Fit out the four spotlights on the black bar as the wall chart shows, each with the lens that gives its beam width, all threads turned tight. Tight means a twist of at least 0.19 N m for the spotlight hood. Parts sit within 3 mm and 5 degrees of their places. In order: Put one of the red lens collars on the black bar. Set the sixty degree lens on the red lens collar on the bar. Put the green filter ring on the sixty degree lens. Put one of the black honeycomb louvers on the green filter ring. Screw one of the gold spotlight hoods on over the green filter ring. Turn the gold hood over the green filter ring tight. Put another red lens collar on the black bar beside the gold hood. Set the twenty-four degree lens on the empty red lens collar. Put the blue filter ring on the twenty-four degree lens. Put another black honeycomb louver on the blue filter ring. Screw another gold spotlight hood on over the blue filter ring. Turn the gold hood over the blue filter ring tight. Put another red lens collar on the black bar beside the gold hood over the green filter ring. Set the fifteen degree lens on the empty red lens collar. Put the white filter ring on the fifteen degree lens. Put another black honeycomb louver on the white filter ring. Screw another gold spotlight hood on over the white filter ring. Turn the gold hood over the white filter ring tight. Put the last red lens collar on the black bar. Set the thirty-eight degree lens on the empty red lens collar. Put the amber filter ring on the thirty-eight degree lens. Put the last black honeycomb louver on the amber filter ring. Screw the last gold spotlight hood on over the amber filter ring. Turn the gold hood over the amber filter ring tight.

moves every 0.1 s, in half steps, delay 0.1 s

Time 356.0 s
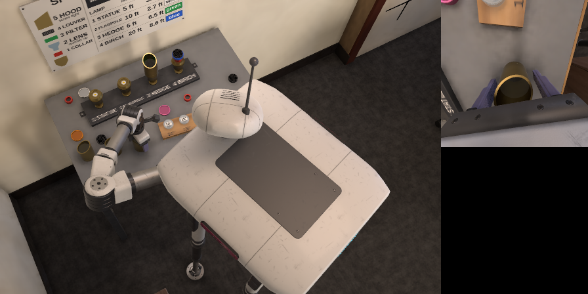C566 R439923443500600500562500422076e425833359

hold
R500500500500500500472
R500502500
hold
hold
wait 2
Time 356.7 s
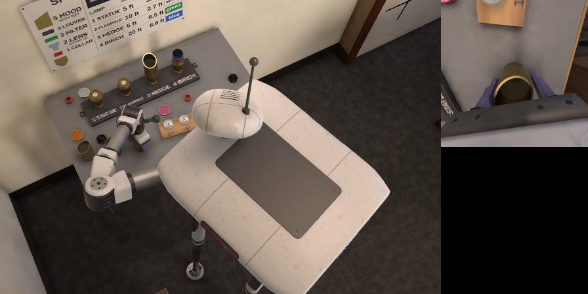C566 R439923443500600500562500422059e425833360

hold
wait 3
R500486500
R500470500e506490493
R501444502
R503418507
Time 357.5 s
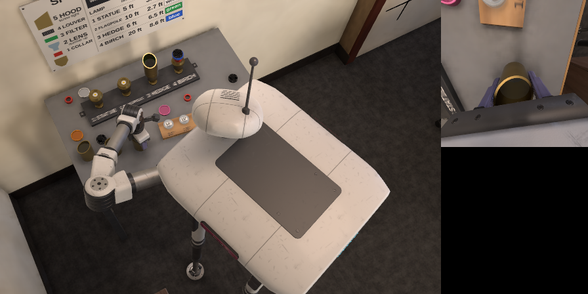C566 R439920443500600500562500422057e426832359

R511404526
R519404553500502500500
R531422580
R539444599500504500500e469482608
R544456607500504500500e461514620
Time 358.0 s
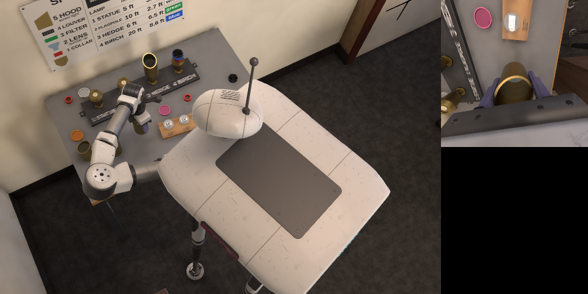C566 R443897454500600500561500421057e426820367

R546462611500504500500e469514625
R546464611e487496626
R544462612500502500500
R545462609500504500500
R545464609
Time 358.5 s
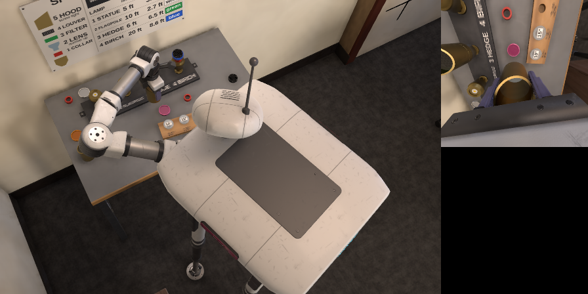C566 R455886483500600499559499419057e421820401

R543464610503504501500
R544462612503504501500
R546462611502504499500
R545466609e545506605
R541486604503504501500e547514598
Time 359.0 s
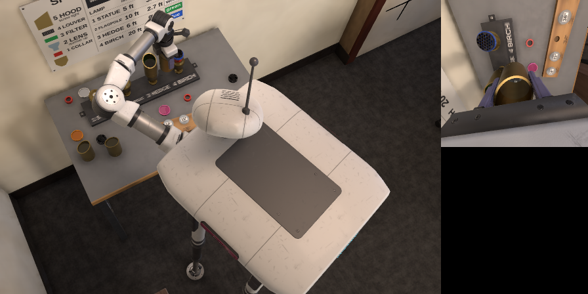C566 R467876513500600499556499417057e429816432

R535510591
R523534560
R509550527
R501546508
R498530501
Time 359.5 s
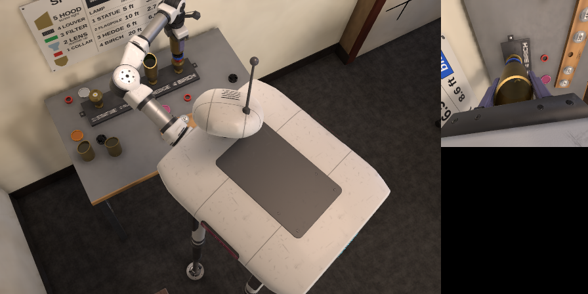C566 R475879533500600500554500416057e438821451

R500514500
hold
hold
hold
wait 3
R499508498
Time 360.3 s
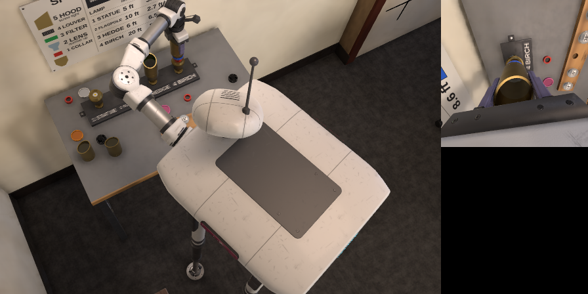C566 R475884533500600500554500416057e438823451

R500516500
R500520500
R500518500
R500514500
R500508500
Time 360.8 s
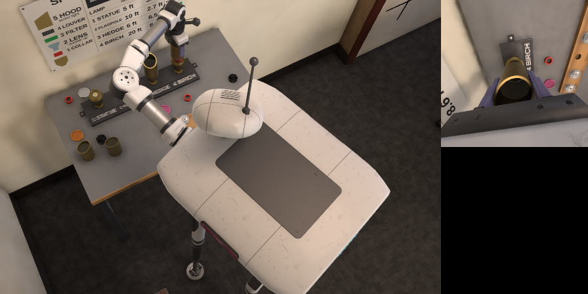C566 R475889533500600500554500416057e437825452

R500504500
hold
hold
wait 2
R500512500
R500524500
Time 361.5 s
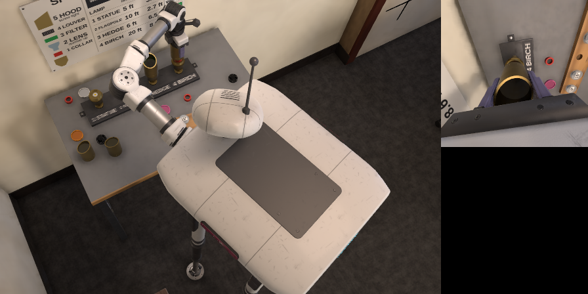C566 R475890533500600500554500416057e437825452

R500536500
R500540500
R500532500
R499518498
R500508500
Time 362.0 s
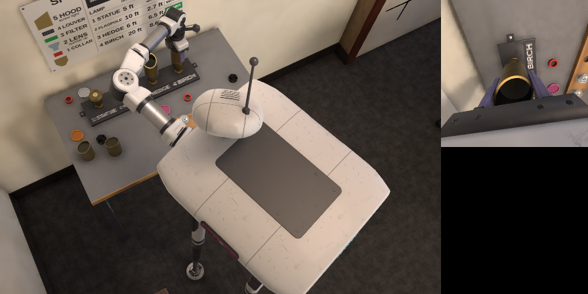C566 R475898533500600500554500416057e437829452

hold
hold
hold
hold
R498504501500544500500
R498504501500590500500
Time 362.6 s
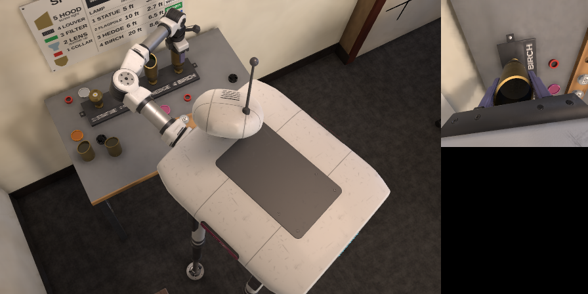C566 R475899533500600500551500414057e437830453

R498504501500608500500
R498504501500608500500
R498504501499608498500
R498504501499608498500
R498504501499608498500
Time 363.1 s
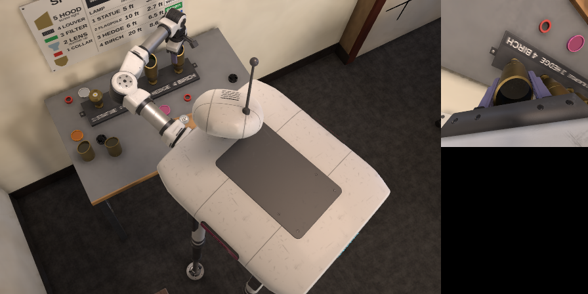C566 R475899533500600500457500410057e436833453

R498504501499608498500
R499504503499608498500
R499504503499608498500
R499504503499608498500
R499504503499608498500
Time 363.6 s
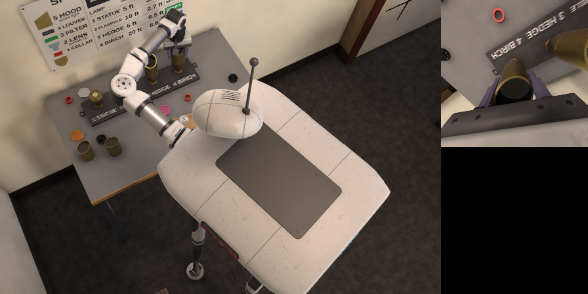C566 R475899533500600500401500487057e435837453

R501504502499608498500
R501504502499608498500
R501504502499608498500
R501504502497610499500
R501504502497610499500
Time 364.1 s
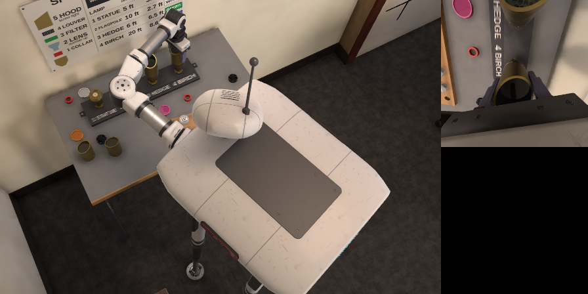C566 R475899533500600501436499576057e434839453

R501502502497608499500
R501502502497608499500
R501502502497608499500
R503502501497608499500
R502502499497608499500
